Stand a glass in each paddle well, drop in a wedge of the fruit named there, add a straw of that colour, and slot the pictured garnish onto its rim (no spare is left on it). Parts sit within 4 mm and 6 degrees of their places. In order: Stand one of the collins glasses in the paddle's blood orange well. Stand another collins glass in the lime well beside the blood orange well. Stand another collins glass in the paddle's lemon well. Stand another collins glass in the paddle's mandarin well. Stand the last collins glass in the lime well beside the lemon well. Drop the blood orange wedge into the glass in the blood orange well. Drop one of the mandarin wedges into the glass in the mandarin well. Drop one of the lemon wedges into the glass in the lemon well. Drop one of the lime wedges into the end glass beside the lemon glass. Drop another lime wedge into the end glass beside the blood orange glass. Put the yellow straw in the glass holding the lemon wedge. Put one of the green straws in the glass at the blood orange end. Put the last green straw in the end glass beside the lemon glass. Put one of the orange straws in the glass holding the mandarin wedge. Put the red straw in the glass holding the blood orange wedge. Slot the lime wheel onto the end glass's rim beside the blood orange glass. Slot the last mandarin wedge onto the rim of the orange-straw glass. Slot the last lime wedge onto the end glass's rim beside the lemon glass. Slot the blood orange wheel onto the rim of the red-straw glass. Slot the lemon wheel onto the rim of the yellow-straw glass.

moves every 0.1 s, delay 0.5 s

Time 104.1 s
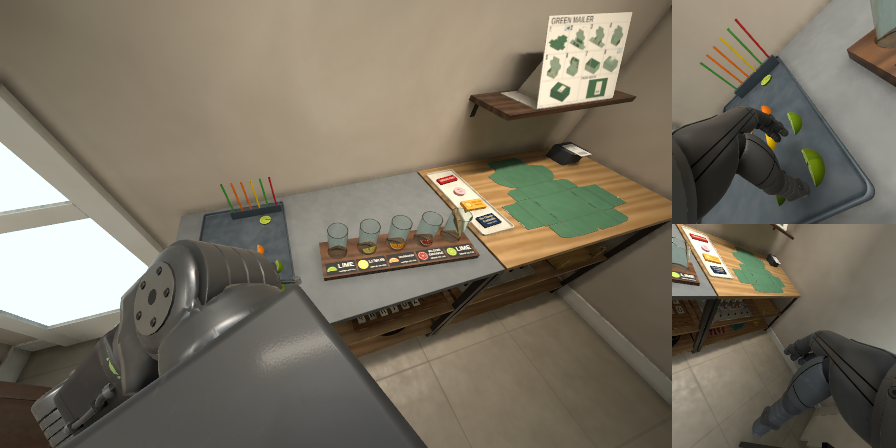C548 R631569211500600500576500565081t513490603i518589604m503590605r489590602l476588586e574518132 L454666335500600502536502407062t513498605i520424606m506424605r492466555l482468550e417602255 E550548

L500514500t500489500m500511500
Lt500491500i500509500m500505500
Lt500499500i500501500m500499500
Lt500496500i500502500m500499500r500500498l500499499
Ll500499498
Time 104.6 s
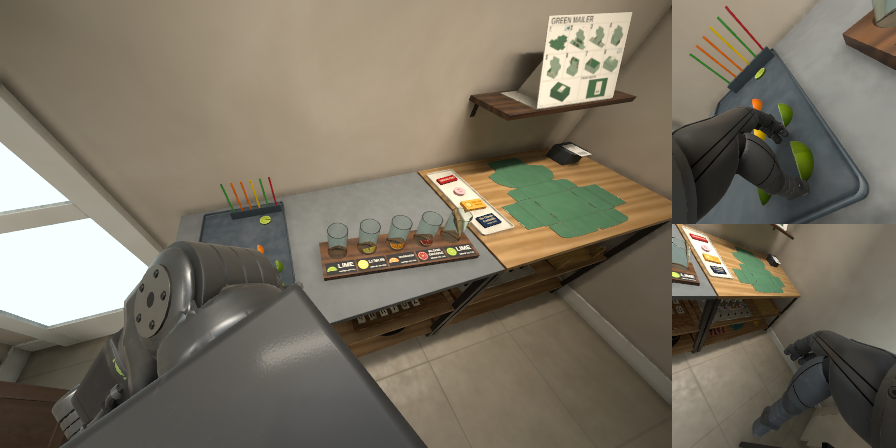C548 R631569211500600500576500565081t513490603i518589604m503590605r489590602l476588586e574518132 L454674336499600502537502407058t513497605i520425606m506427605r492466555l482468550e421606255 E550548

Lt501497500i500504500r500500497
Ll500500498
L499501500
L499498500i499503500r499499499
L499492501
L500484502500501500500e492492502
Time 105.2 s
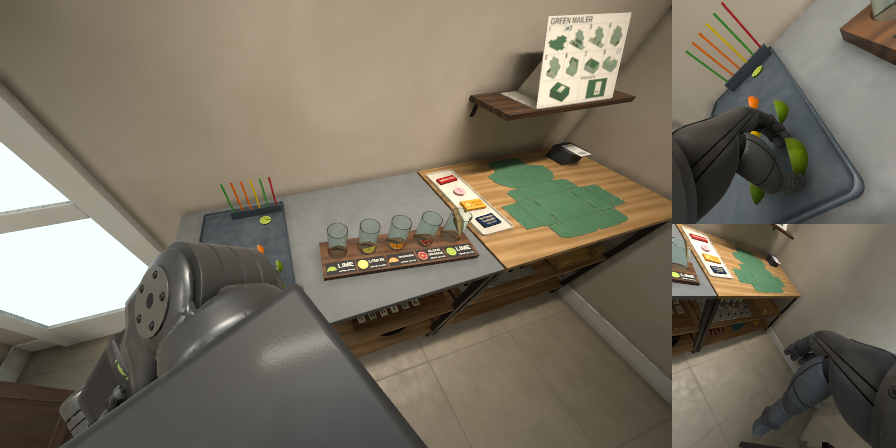C548 R631569211500600500576500565081t513490603i518589604m503590605r489590602l476588586e574518132 L454677336500600502537502407044t512490604i520430605m506435605r492466554l482467548e422607256 E550548

L506474506500504500500t501495500i500504500m500502500r500500499e488490508
L514466511500508500500e485490517
L527459521500515500500e484491532
L538454529499522500500e484491548
L547451536499527500500t500496500i499506500e486491561
L550451539499529501500e490490569
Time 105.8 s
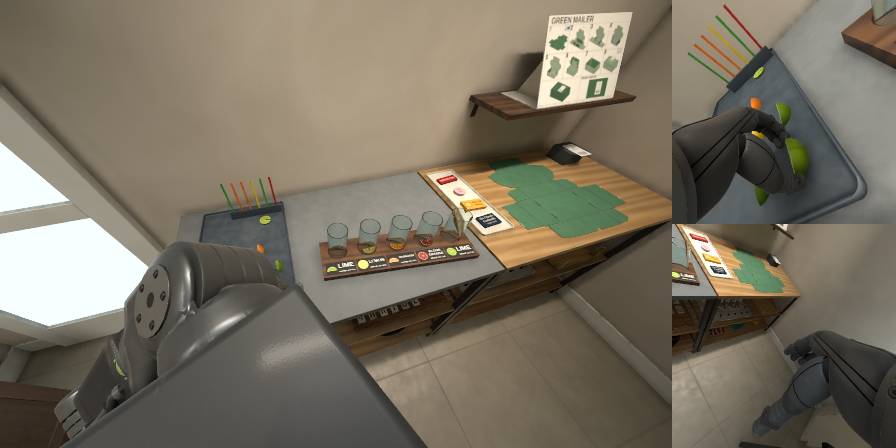C549 R631569211500600500576500565081t513490603i518589604m503590605r489590602l476588586e574518132 L454675336500600502537502407044t513490604i520430605m506435605r491466552l482467547e421606255 E550548

L547456536499527500500e494489566
L542462531500524500500e498488560
L538467528500521500500e502487555
L538467528500521500500
L543466532499524500500
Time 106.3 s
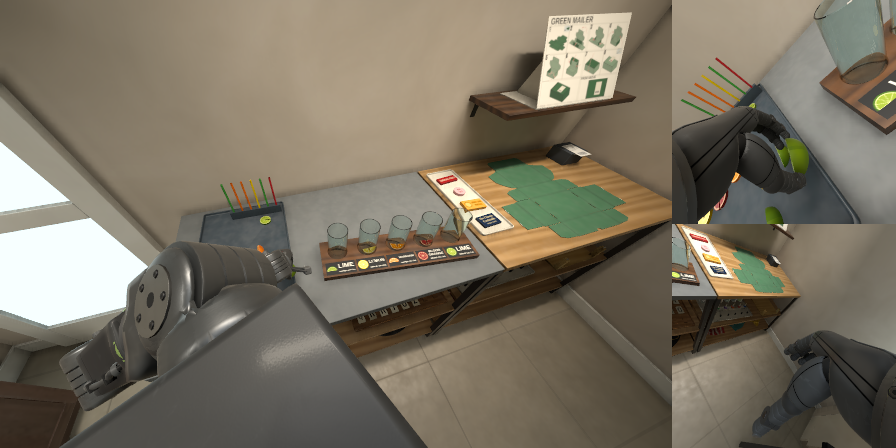C548 R631569211500600500576500565081t513490603i518589604m503590605r489590602l476588586e574518132 L467658345500600501514501401042t513489605i520431606m506437605r492466551l482467547e415603268 E550548

L549465537499528500500
L551470539499529500500
L549478538500528500500e522471563
L538494529500522499500
L525507520500515499500
